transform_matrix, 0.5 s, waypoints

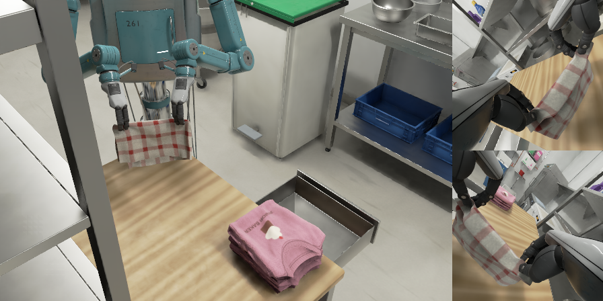R 433 -94 992, 11 0 -99, 98 18 10, 3, tips 16 41 123, 23 58 125, 5 59 125. L 429 88 992, 10 0 -100, -97 21 -10, 0, tips 17 -42 123, 21 -57 125, 5 -56 125. Base. Camera 1677 63 1848, -78 11 -62, 14 99 0
right matrix: -0.177 0.979 0.106 0.433 0.984 0.177 0.003 -0.094 -0.015 0.105 -0.994 0.992; gripper: 0.003; thumb: 0.016 0.041 0.123; index: 0.023 0.058 0.125; middle: 0.005 0.059 0.125
left matrix: -0.206 -0.974 0.098 0.429 -0.978 0.207 -0.001 0.088 -0.019 -0.096 -0.995 0.992; gripper: 0.000; thumb: 0.017 -0.042 0.123; index: 0.021 -0.057 0.125; middle: 0.005 -0.056 0.125
base: 0.000 0.000 0.000

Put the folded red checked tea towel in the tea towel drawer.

right matrix: -0.161 0.981 0.107 0.428 0.987 0.161 0.001 -0.093 -0.017 0.105 -0.994 0.992; gripper: 0.000; thumb: 0.019 0.063 0.113; index: 0.020 0.042 0.118; middle: 0.005 0.051 0.121
left matrix: -0.229 -0.968 0.104 0.429 -0.973 0.230 -0.004 0.090 -0.020 -0.102 -0.995 0.992; thumb: 0.018 -0.064 0.113; index: 0.020 -0.040 0.118; middle: 0.005 -0.049 0.121
